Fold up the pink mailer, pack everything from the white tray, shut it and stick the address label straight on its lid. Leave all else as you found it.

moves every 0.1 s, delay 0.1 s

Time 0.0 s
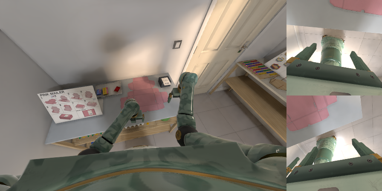C554 R555648344500600501600500508110e542608274 L480672315500600500600500507110e443613252

hold
R500501500 L500501500
R500504500e500504500 L500504500e500504500
R500507499e500509500 L500507500e500509500
R500511499e500513500 L500511499e500513499
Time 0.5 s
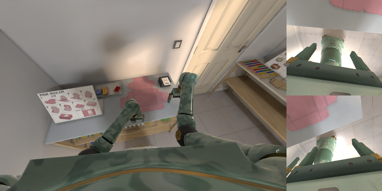C554 R555649344500600501600500508110e542607274 L480673315500600500600500507110e443613252

R500515500e500516500 L500515499e500516500
R500519500e500519500 L499519500e500519500
R500522500e500521500 L499522500e500520501
R500525500e499521499 L500525500e499520501
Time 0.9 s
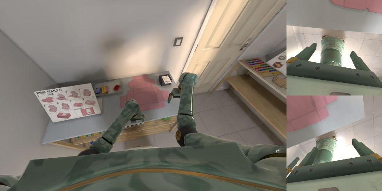C554 R555649344500600501600500508110e542607273 L480673314500600500600500507110e443612252

R500524500e499520500 L501524500e499520501
R500520499e499520500 L501520500e500520500
R500519499e499520500 L500519499e500520500
R500520500e500520500 L500519499e500520500
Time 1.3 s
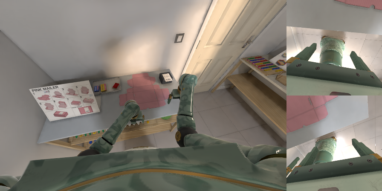C554 R556650343500600501600500508110e541607272 L480674313500600500600500507110e443612251

R500519500e500520501 L500518500e500520500
R500518500e500520500 L500519500e500520500
R500518500e500520500 L500519500e500520500
R500519499e500521500 L500518499e500520500
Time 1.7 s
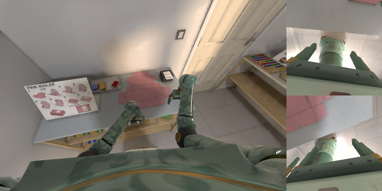C554 R556650342500600501600500508110e541607272 L480674312500600500600500507110e443612250

R500519499e500521500 L500518500e500521500
R500520500e500521501 L500520500e500521501
R500520500e500521501 L500520500e500521500
R500519500e500521501 L500519500e500521500
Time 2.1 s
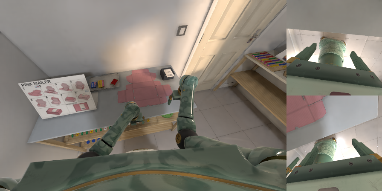C554 R556650341500600501600500508110e541608270 L481674311500600500600500507110e443613249

R500520499e500521500 L500520499e499521500
R499520499e500521501 L500520499e499521500
R499519500e500521501 L500519500e500521500
R500520500e500521501 L500520500e500521501
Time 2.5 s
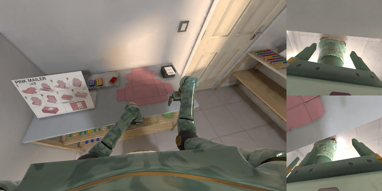C554 R556650339500600501600500508110e541608269 L481674309500600500600500507110e443613247

R501519500e500521501 L500520499e500521501
R500518500e501521501 L500518500e500521500
R500519500e500521501 L500519500e500521500
R500520499e500522501 L500520499e500521501
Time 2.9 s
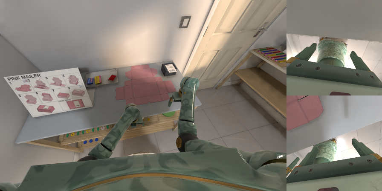C554 R556650337500600501600500508110e542609267 L481674307500600500600500507110e443613245

R500520499e500522501 L500520499e500521500
R500519500e500522501 L500519500e500521500
R500519500e500522502 L500519500e500521501
R500520500e500522501 L500521500e500521501
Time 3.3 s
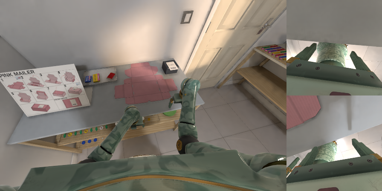C554 R556650334500600501600500508110e542610264 L481674305500600500600500507110e443614243

R500519500e500522501 L500520499e500521500
R500519499e500522501 L500519499e500521500
R500519499e500522501 L500519500e500521501
R500518500e501522502 L500523499e500521502
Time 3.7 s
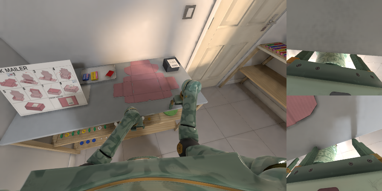C554 R556649332500600501600500508110e542611262 L481672303500600502600500508110e443615240

R500523501e501524501 L500527497e501522502
R501502503499500500500e501504501 L501501502499500500500e502504499
R501502503500500500500e497494498 L501501502498500500500e500494501
hold
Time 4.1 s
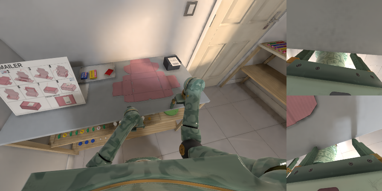C554 R557644330500600501600500508110e545612262 L482667302499600508600500508110e444616238

R500503502
hold
R500502500 L499501500499500499492
R513493507501496489500 L496497498501501498500
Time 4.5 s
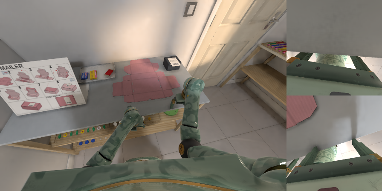C554 R557645331500600502600500508110e544612262 L482668303499600507600500508107e443616238

R532479516502491474500 L492490494505504496491
R544469520502488465500 L491484493507505495500
R544465519501487462500 L491483492507505495493
R538467513498486461500 L491484492508505495500
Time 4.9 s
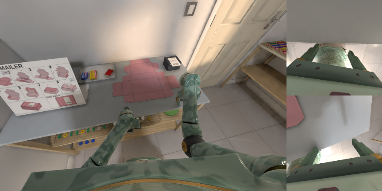C554 R571635337538592507590461521110e547611265 L478663300506599514600494502086e438617232

R531470506495485460500 L491484492508505495494
R523472500492486459500e514504490 L491483492507506494500
R517473496490487459500 L491482493507506494500
R511474493489487459500 L492482493507505494500
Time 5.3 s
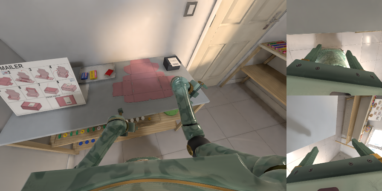C554 R583622340582555514545421542110e553612265 L474656297516596525599486492080e427616225

R504474492487488459500 L493482493507506493500
R497475491486489460500 L494481495506506491500
R492475490485490460500 L494479499505506490500
R486477491484491460500 L496480504503506490500
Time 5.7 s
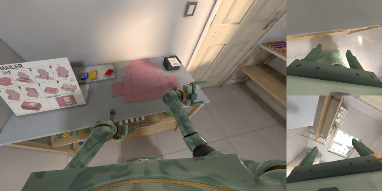C554 R584611336597502525486422561110e557614256 L471647294529590532595475482080e416614219

R482478493483491460500 L499480508501505489500
R478480494483493460500 L500481511499504490500
R476482496483494460500 L501482512497503491500
R473485499483496460500 L502483513496503492500
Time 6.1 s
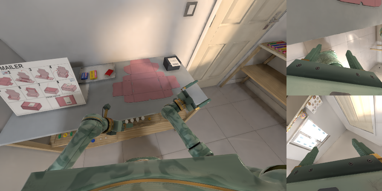C554 R576602333579456542442462572110e563616247 L471639298545584530589461475080e408612222

R471488502484497459500 L501484514495502494500
R469491506484498459500 L501485514495501496500
R468493509484499459500 L502485514495501497500
R468496511485500458500 L502486515494501499500
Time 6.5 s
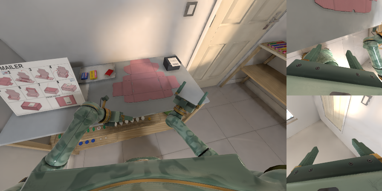C554 R562597335541430559434521572110e572615242 L471632304553582523585452476080e405610233

R468500513486500458500 L502486515494501500500
R468503516487501458500 L503486515494500501500
R467506518487501458500 L503487515494498502500
R468509519487501458500 L503488516494497504500
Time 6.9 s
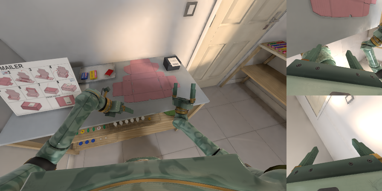C554 R548597342497432573465569563110e583612242 L472625311552584515585451481080e404608247

R469512520487500458500 L504488516494497505500
R470514520487498458500 L505488516495496506500
R472516520487497458500 L505489516497495508500
R475517519486495459500 L505490517498494509500
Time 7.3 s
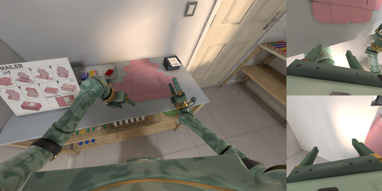C554 R534603351462461584517586548110e591608243 L474620318544589511590457489080e406602261

R477518518485494459500 L506491518499493510500
R480519515483493460500 L507493519500492511500e516487526
R485519512481492461500 L506494519502491512500e518488523
R491516508479493462500 L507495518504490512500
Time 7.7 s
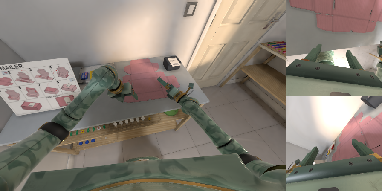C554 R524612358445510583563571533110e590608248 L477617327527595514596472501080e411596274

R497514503477495463500 L507497519506489512500
R501511497475495463500 L507498518508489512500
R505507491474494464500 L506498517509490511500
R508500485474493464500 L505499517510491511500
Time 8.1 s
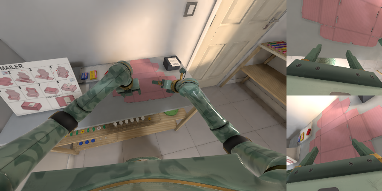C554 R523618359460564565591535521110e587605264 L480616335506596526598490515080e420591283

R510494481475491465500 L504499516511491510500
R509493486483493475500 L503499510509494507500
R504496494492497489500
R500499498497499497500 L501499500
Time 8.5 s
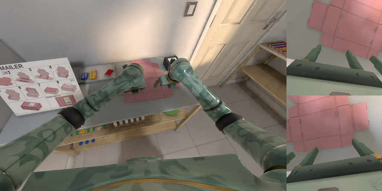C554 R527616353489591541597501525110e582596283 L481616341490592538597500525080e427589286

hold
hold
B502501499
R500500499 B506503497
